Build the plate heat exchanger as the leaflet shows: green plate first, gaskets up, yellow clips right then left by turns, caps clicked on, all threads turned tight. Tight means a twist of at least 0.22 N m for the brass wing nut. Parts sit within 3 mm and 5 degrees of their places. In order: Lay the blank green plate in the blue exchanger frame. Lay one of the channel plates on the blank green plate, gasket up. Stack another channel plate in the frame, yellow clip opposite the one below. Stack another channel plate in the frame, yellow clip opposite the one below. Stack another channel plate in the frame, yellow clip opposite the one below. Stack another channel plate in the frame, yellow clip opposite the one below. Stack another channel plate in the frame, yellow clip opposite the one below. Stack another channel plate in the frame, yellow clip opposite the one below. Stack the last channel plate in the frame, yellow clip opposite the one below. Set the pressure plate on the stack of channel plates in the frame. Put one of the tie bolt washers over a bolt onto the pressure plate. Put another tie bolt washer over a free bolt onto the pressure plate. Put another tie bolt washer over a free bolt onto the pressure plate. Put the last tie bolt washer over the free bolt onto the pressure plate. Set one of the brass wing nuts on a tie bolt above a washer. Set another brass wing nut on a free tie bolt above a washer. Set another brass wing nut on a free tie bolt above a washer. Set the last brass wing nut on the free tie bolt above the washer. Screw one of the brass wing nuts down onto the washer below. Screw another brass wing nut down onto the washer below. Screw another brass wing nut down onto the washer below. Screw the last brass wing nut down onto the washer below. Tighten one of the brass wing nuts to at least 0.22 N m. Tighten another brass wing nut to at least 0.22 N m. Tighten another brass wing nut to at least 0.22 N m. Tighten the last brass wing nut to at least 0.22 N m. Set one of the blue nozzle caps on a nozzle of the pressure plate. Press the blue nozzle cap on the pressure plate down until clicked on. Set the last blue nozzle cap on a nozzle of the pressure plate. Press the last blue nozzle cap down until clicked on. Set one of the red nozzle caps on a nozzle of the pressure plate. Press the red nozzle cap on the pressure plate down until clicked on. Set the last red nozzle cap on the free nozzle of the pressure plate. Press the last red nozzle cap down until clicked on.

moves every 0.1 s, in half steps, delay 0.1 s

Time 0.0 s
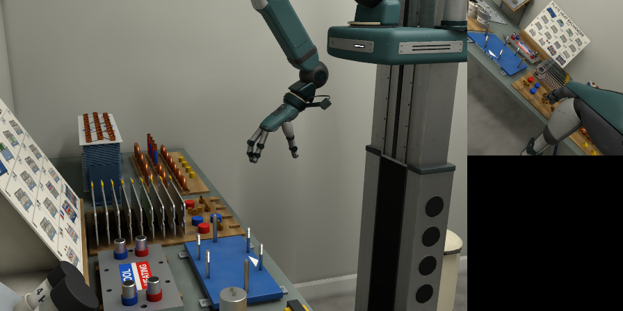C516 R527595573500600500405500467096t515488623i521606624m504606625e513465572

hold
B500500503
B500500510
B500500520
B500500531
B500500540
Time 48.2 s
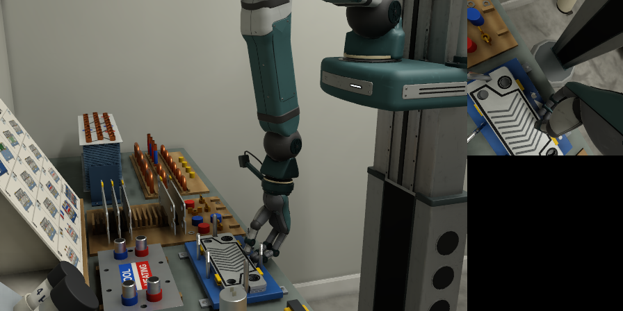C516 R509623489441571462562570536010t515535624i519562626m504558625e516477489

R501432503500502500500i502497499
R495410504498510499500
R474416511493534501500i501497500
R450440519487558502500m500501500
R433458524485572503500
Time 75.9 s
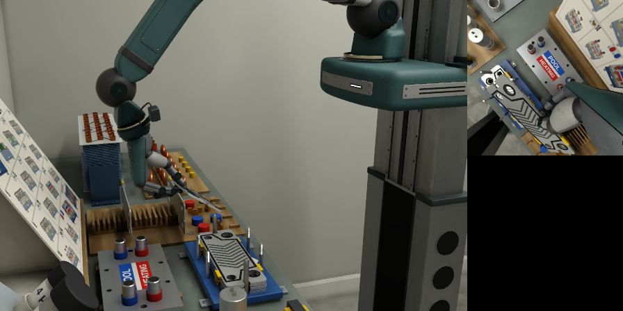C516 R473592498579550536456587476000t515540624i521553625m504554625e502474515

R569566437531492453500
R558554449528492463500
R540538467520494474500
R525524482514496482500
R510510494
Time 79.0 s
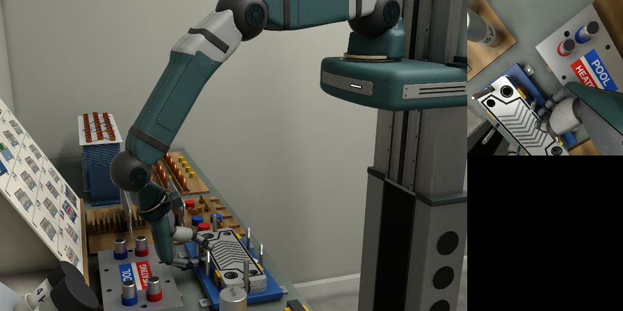C516 R485620483580543542460590483008t515535624i520558625m504559625e504504499

hold
R502498501
R500488500498500504500
R497470501495500509500i500501500
R494442503489500517500
R493422514483500525500
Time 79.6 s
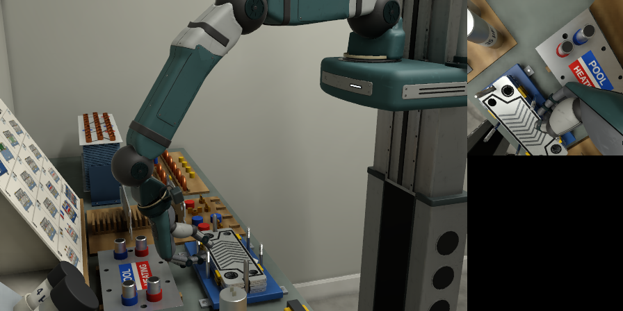C516 R485617483579546542458589482010t515534624i521559625m504559625e504500499

R485422551475500534500
R477438592472498542500
R470450618472498549500
R472456623477496553500
R472462623483498554500
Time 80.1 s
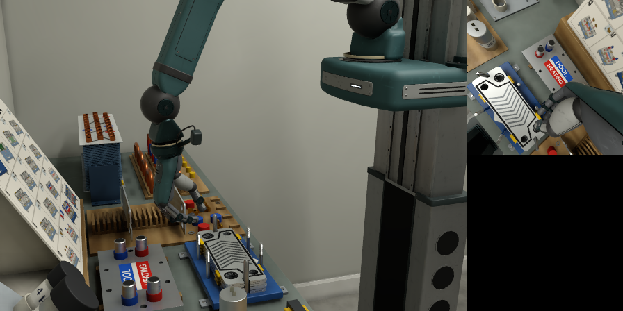C516 R479602499559575530433566465010t515535624i521560625m504559625e506466513

R472470623489498555500
R469488624496502552500
R467506627500506547500
R467524627505512543500
R467536625506514539500
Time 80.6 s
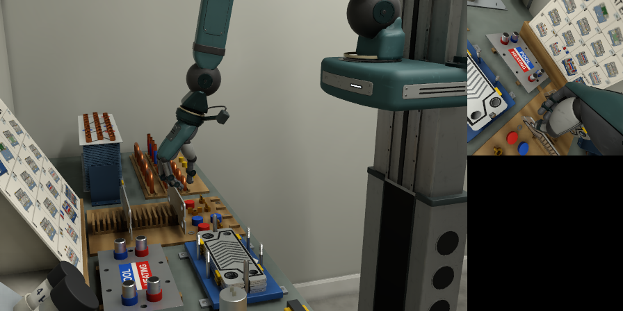C516 R471597529518596522411526462010t515535624i521560625m504559625e508454534

R469540612509512534500
R472536596510510528500
R482528569508508520500
R489518544506506514500
R493510521
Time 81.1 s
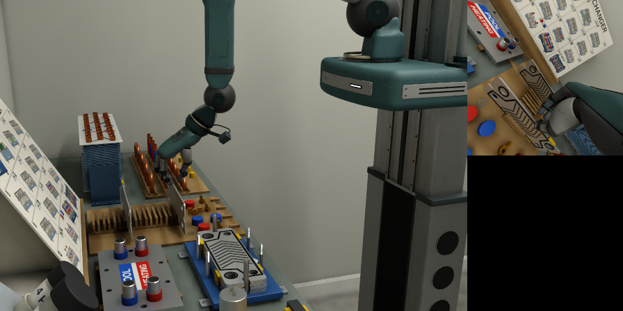C516 R463605554495596528404503472010t515535624i521560625m504559625e501465550

hold
hold
hold
R502506501
R500512500
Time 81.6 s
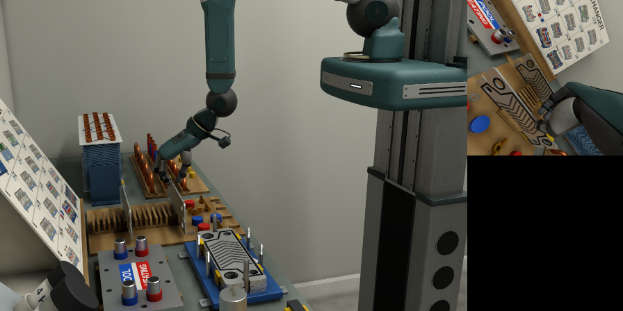C516 R462606557492595529404500473010t515535624i521560625m504559625e500467552

R501520498
R501522498501498498500
R501518498
R498514499500500500500t500505500i500495500m500496500
R500510500
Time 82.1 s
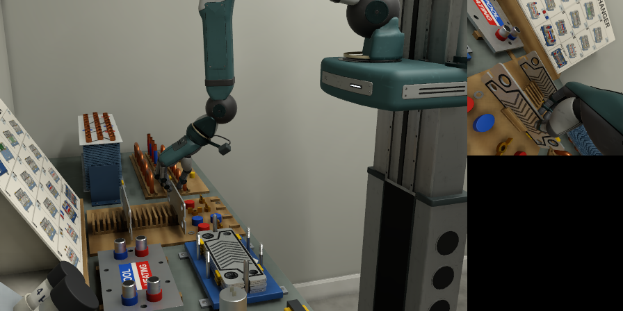C516 R462610556492595530404501473010t515535624i521560625m504559625e499471552

Rt500505500i500494500m500496500
Rt500505500i500494500m500496500
Rt501500500i500497500m500498500
Rt501506498i499496498m500499499
Rt502513495i499493496m500498498
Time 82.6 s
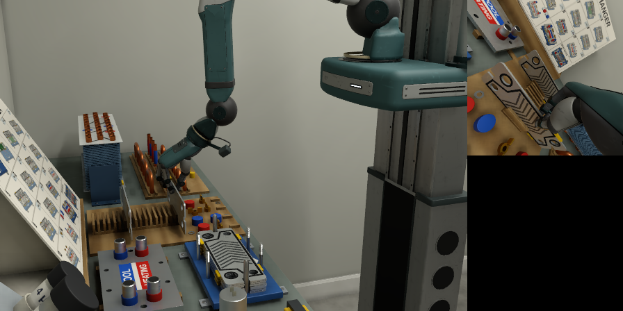C516 R462611557492595530404500473002t515538625i521554626m504555625e498472552

R500498500t502518493i499491496m500497498
R500486500t502516494i499490496m500496498
R501470498m500495498
R501450498
R499432497
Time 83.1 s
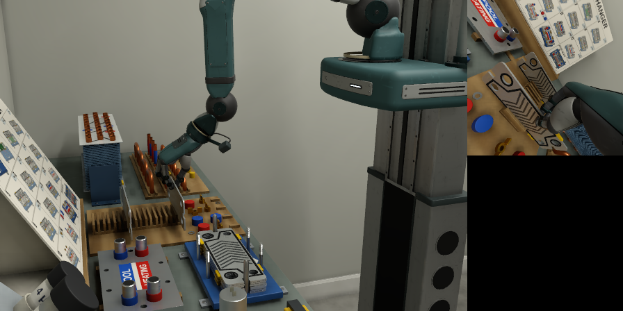C516 R462607556492595529404500473000t515540624i521554625m504555625e499469552

R499406497500498500500
R500388491504492500500
R501402467516472499500
R505430439530448500500
R505458421538434502500
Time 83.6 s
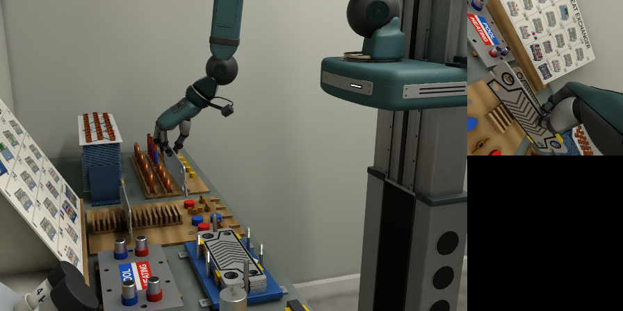C516 R462584552488593535408503460000t515540624i521554625m504555625e512449548

R503470416538432504500
R508476416539432507500
R514480417541430508500
R522488419540430510500
R527496422541432512500
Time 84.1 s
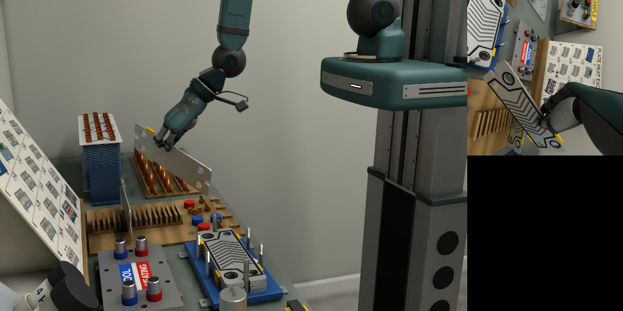C516 R463577532457576549446522419000t515540624i521554625m504555625e518442536

R536506426540432514500t501515494
R542514432542432515500
R549520436541432517500
R553524437540434519500
R553524437539434520500
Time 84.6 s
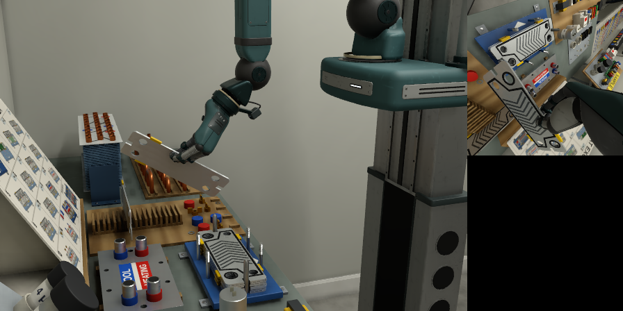C516 R472578514422551535493550413000t515541624i521554626m504555625e518445523

R554526440541434521500
R555532445540434523500
R560540450541434526500
R562548458539436529500
R566554464538436531500
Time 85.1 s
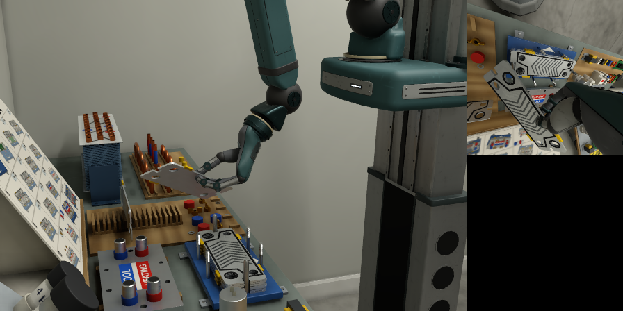C516 R485586499404527497523578443000t515541624i521554626m504555625e514458507

R570562473540436532500t500514495i500489496
R570564478539438534500
R566560482533446531500
R555550486527454526500
R538536488519468519500
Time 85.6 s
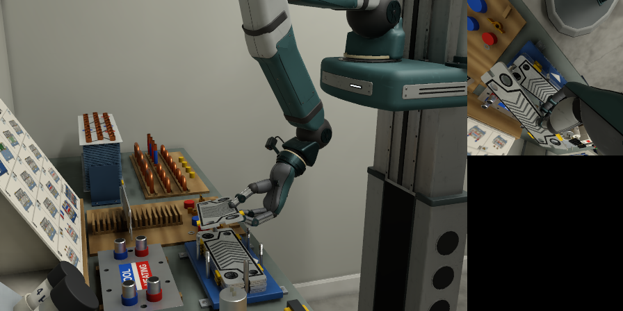C516 R502600491412509453518597483000t514540624i522554626m504555625e511486492

R523522494512480511500
R511510497506490505500
hold
hold
hold
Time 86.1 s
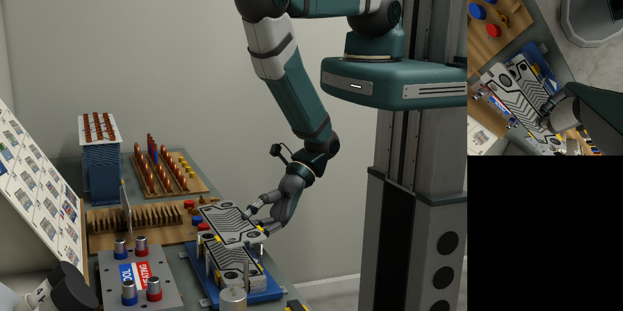C516 R507604489418506443512599494000t514540624i522553626m504555625e512496488

R500510500
R498520499503500499500
R498526499
R500528500
R502530501
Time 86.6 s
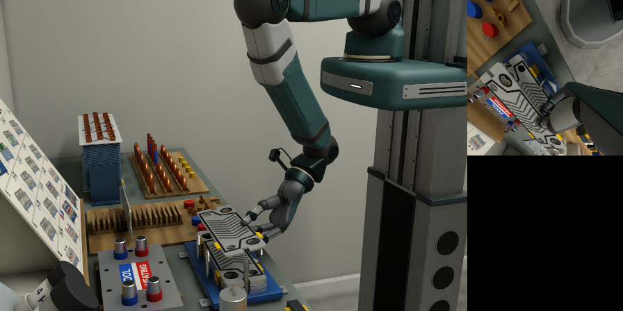C516 R506608489419508443513599495000t514540624i522553626m504555625e512499487

R500528500501500498500t501511496i499492497m501496499
R498522499505500494500t500504499i499497499m500499500
R498514499510500489500t500499500i500501500m500501500
R498506499512500486500t500497500i500504500m499503499
R498504499513500484500t500496500i501505500m500504500
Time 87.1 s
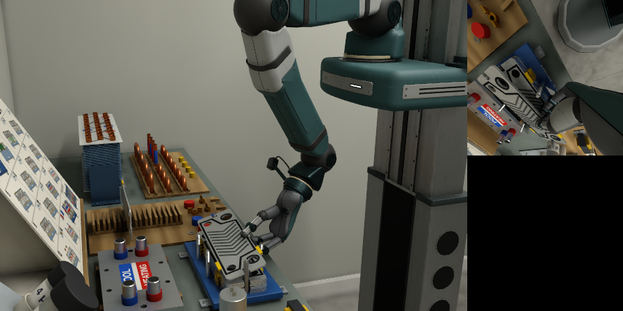C516 R506614489419514443518598499002t514538625i522554626m504556625e512502487

R503508499513500484500m500503500
R508512502511498488500t500498500i500502500m500502500
R514512503508498493500
R518510505505496494500
R518510505505498494500
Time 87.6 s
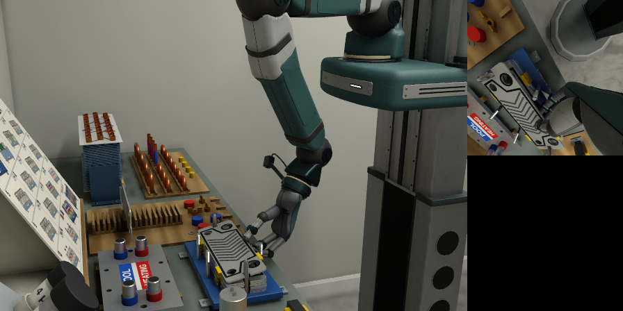C516 R508617489422527444528596508010t514535625i522559626m503560625e513496487

R513510505505498494500m500499500
hold
hold
R500500500501500498500i500502500
Rt501500500
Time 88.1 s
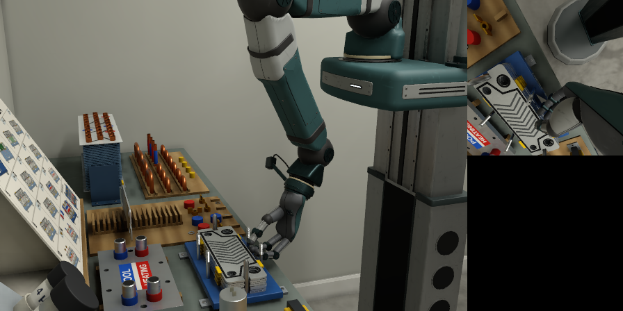C516 R511619490424532444531594511009t514535624i522558625m503559625e514496486

Ri499501500m501500500
R500498500
R500484500
R499464502498502499500
R493438505495510497500
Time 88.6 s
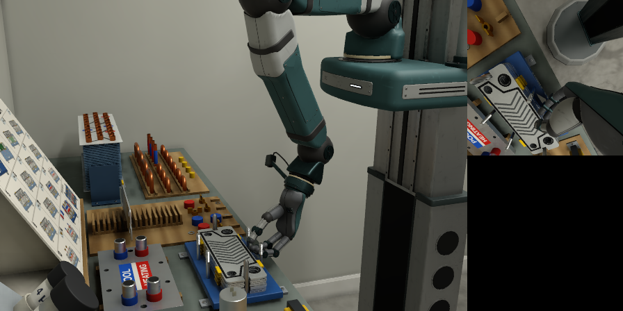C516 R511617490424532444531594511010t515535625i521560625m504559625e514494486

R482422509490522493500
R459432515482542486500
R435450520475560483500
R420462524470570480500
R417464525468574479500
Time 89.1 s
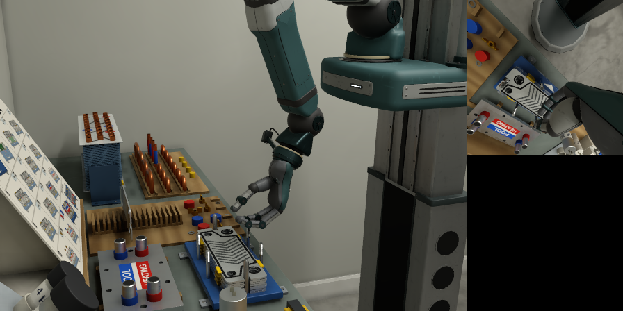C516 R501602494412534467541590486010t515535625i521560625m504559625e514474494

R419466525467574481500
R422468529466572482500t500499500m500501500
R426474534466572482500
R430480540466572482500
R432486544465572484500
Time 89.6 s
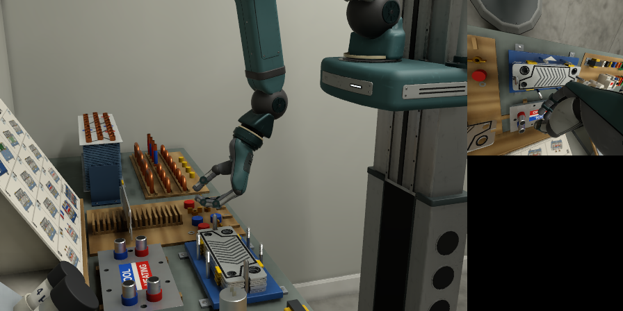C516 R481594503413547513529572437011t515534625i521560625m504560625e513460508

R435490547464572486500
R434492549464572488500
R433490551463572490500
R434490553463572490500
R434490553462572491500
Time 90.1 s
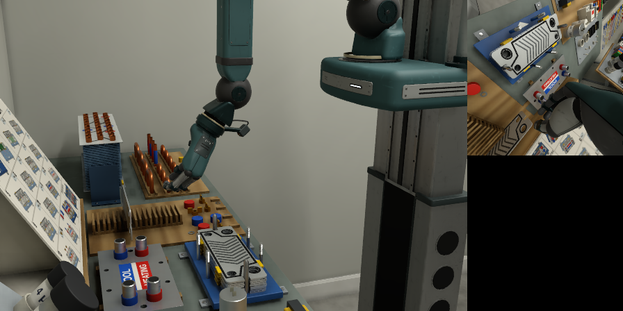C516 R465592517438566544486546412011t515534625i521560625m504560625e510455521

R433490555461572493500
R433492555461570493500
R432496557460570495500
R432504557459570497500
R432522557458570498500
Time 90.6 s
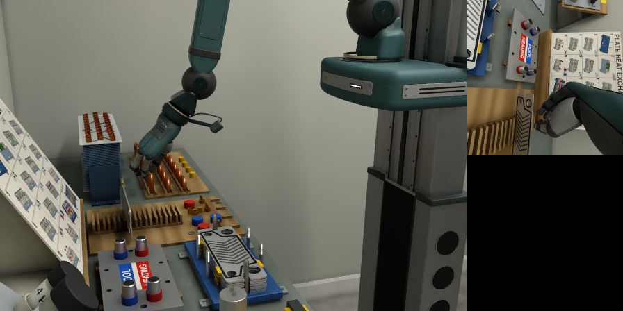C516 R449592531473585545435519426011t515534625i521560625m504560625e507455533

R433542555460566499500
R438554549464558499500
R449556541470548500500
R466544527478534502500
R480528517487522502500
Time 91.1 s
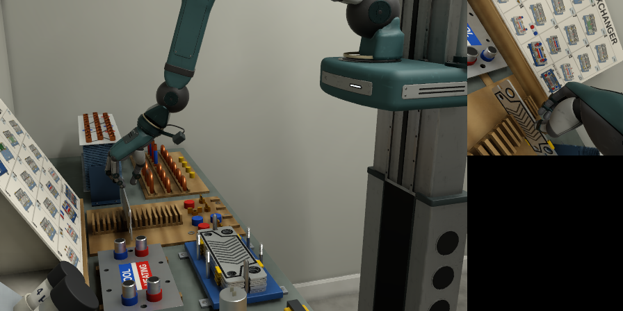C516 R435603542493596526406502465011t515534625i521560625m504560625e499468542

R492514507495510502500
hold
hold
hold
R500506500
R501512498
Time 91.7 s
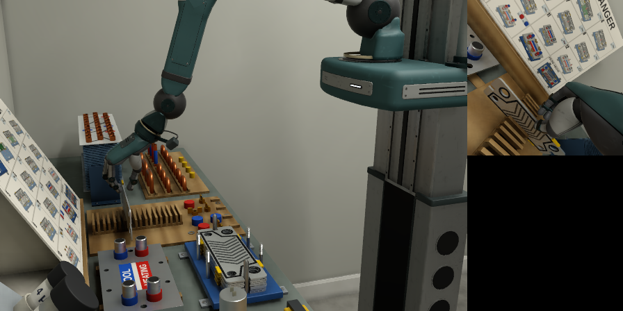C516 R433606543494597522404500472011t515534625i521560625m504560625e497472543

R501518498
R502520496
R501518498
R501514498t500506500i500495500m500496500
R500508500500500500500
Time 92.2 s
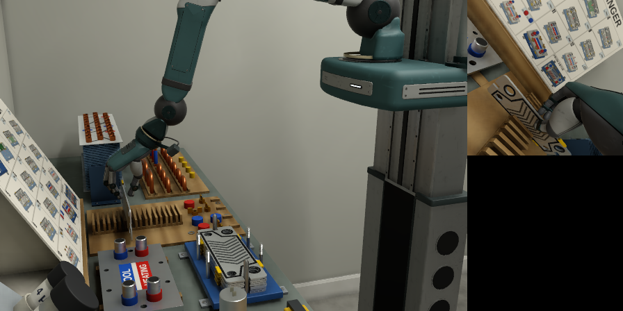C516 R434610543494597522404500471011t515534625i521560625m504560625e496476543

Rt500506500i500495500m500496500
R500502500t500505500i500494500m500496500
Rt500500499i500499500m500496501
Rt500503499i500497499m499500500
Rt501510497i499495498m500499499
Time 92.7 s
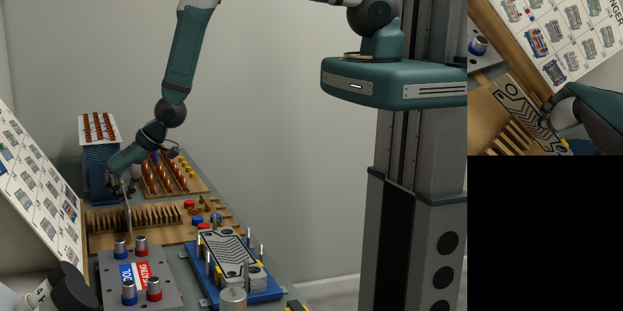C516 R434611543493597522404500471001t515538625i521554626m504555626e496477543

R500498500t502516495i499491497m500498498
R500486500t502518493i499489495m501496497
R500472500i499488495m500495497
R500454500t502517494i499488495m500494497
R500438500t502516494
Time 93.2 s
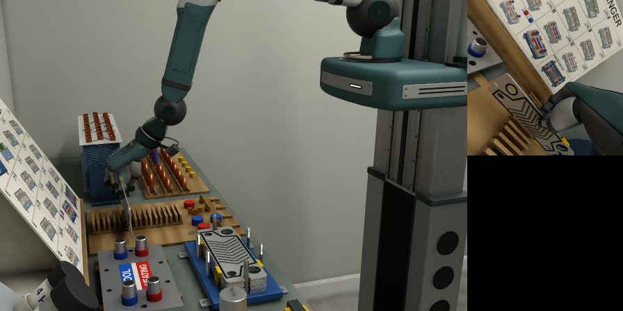C516 R434609543494597522404500471000t515541624i521555626m504556625e497475543

R500412500
R504396497499498497500
R522404475498498483500
R544432451496498464500
R561468426496496448500
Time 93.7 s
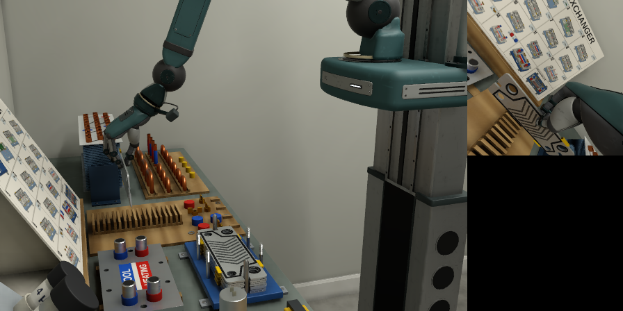C516 R435588541497598521404503471000t515541624i521554626m504555625e505457542

R573492412498496438500
R580504402501496433500
R581506400506496433500
R584516399510494433500
R583528401517494432500
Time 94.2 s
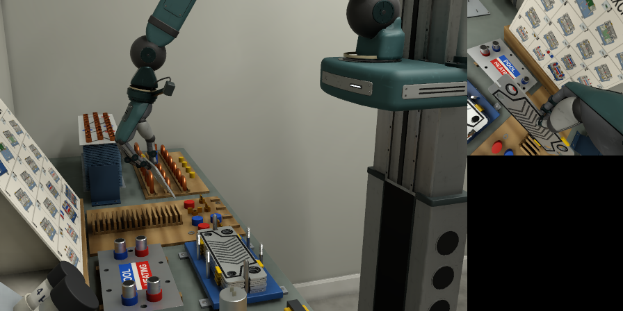C516 R455584520544587522419549468000t515541624i521554626m504555625e508455531

R582544403522492432500
R578558407527492435500
R577570414532492438500
R572574422534492443500
R561568435534492452500
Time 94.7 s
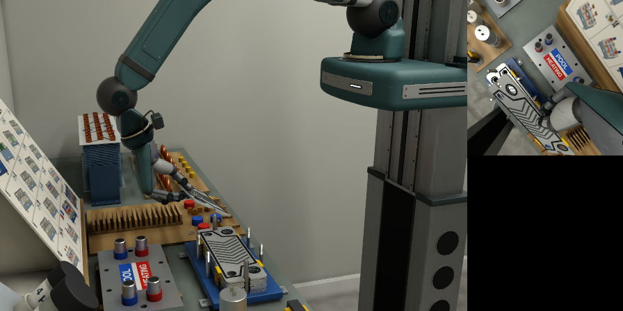C516 R477593496581544539461590478000t515541624i521554626m504555625e501481510

R549554449528492463500
R535536468520494474500
R523522482513496484500
R510510494
hold
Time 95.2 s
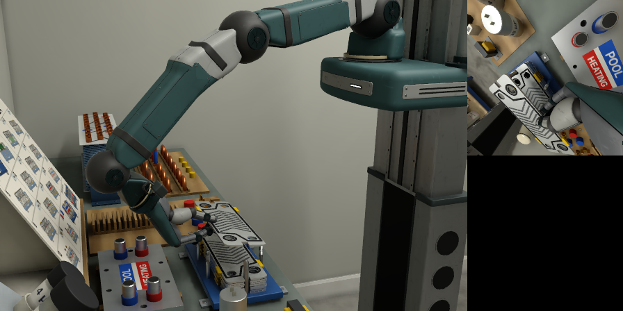C516 R489604484586509550491600498000t515541624i521554626m504555625e505516499

hold
hold
hold
R500508500501502503500
R500518500
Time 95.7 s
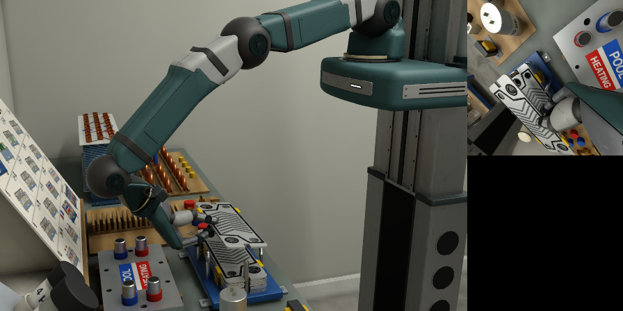C516 R489605484586508550491600499000t515541624i521554626m504555625e505518499

R502528501501502503500
R500532500501502503500t501512496i500490496m501496498
R500532500t500504499i500497499m500499499
R500530500498500504500t500499500i500501500m500501500
R502520501494500508500t500497500i499504500m499503500
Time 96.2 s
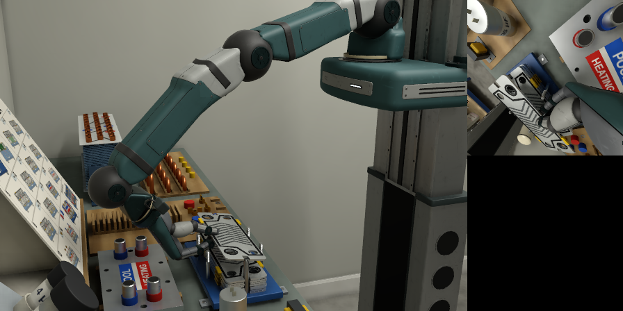C516 R489611484587510549489599500000t514540625i521554626m504556625e506525499

R502512501490500515500t500496500i500505500m500505500
R500506500488500519500i500504500m500504500
R496506500489500517500
R488506498492502511500
R480508494496502507500m500502501
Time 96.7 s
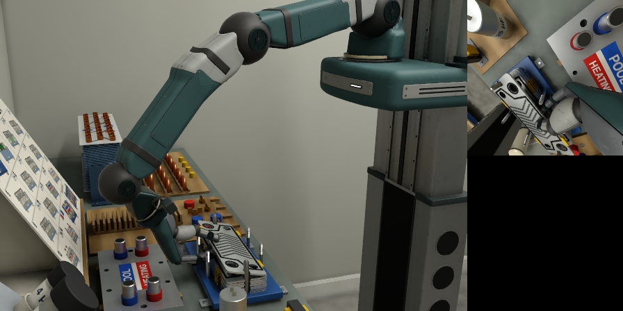C516 R489615484585523548478597492009t514536625i521560626m504560625e505515498

R480510494498502504500m500501500
R484512496498502504500m500498500
R490508497498500504500i499500500
Rt500499500
Ri500500499
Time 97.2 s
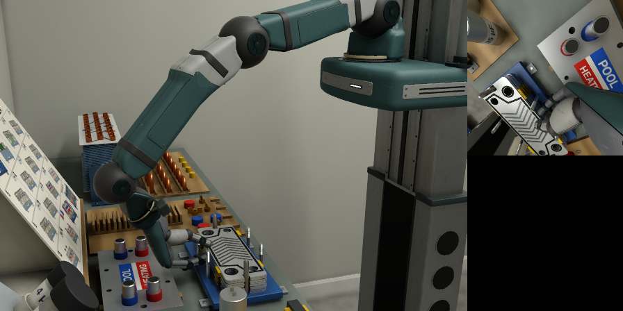C516 R485618482584528546474596490010t514535625i521560626m504560625e505517499

Rt501499500i501500500
R500498500i501500500
R499486502498500504500
R497470501494500508500t500495500i500504500m500505500
R493444496485494515500t500483500i500516500m501513500
R491428491478486520500t500476499i500522500m501519500
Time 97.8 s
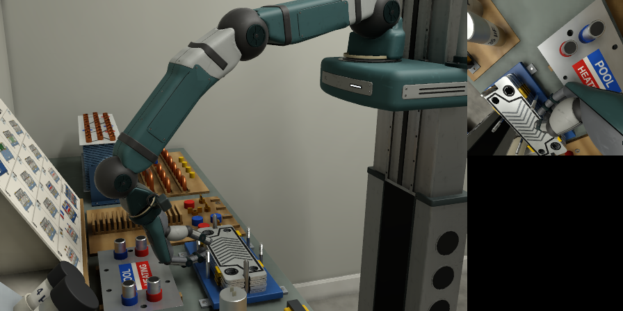C516 R485615482583531546471595488012t515534625i521560626m504560625e504511499

R488434485469466516500i500519499
R484454478466444509500m500514500
R480470474466432505500i500504500
R479474471469430504500t500498500
R482474475470428505500
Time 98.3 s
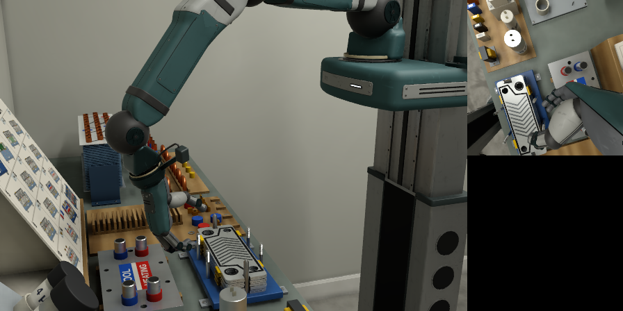C516 R480603479560553560471584454058t515510624i521584625m504583625e507488497

R481472476472428506500
R482472479473428508500
R482474479475428509500
R482476482477426509500
R483480485482424509500
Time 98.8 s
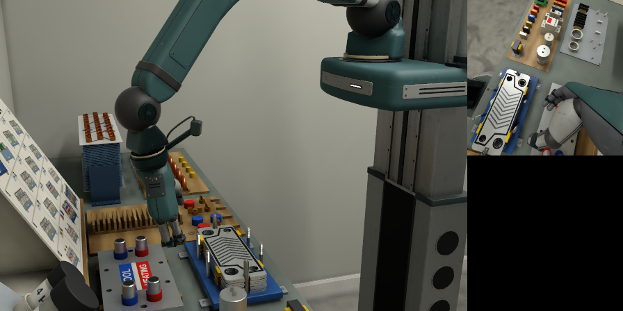C516 R473597473514572568506568427060t515509624i521584626m504585625e511477495

R486488493487424504500
R489498499490424502500
R492508507494424495500
R493516514497422492500
R493520519498422490500
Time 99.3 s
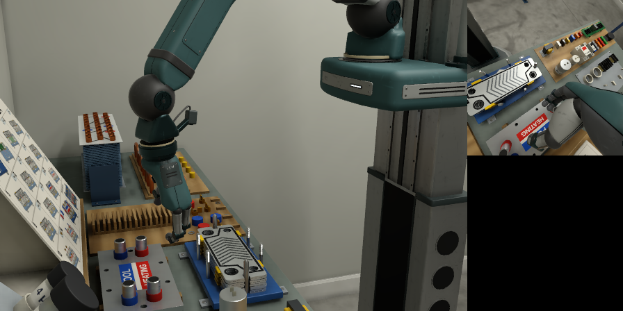C516 R468595471470579553552560439060t515509624i521584626m504585625e514471495

R492522520497422489500
R492520520498424487500
R491522522496424487500
R489522521494424486500
R489520521494424486500
